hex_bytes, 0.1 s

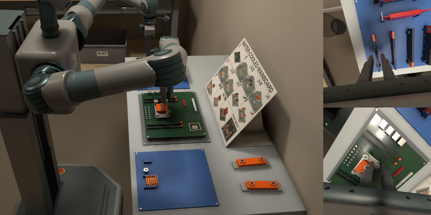R 53 943 1270, 0 100 0, 80 0 61, 21. L -34 940 1654, 0 100 0, 10 0 -99, 23. Base. Camera 1863, 2 61 79, 100 -4 0

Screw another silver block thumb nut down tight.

8017F88087FF7FF55ED68800800800800800800D22800800800
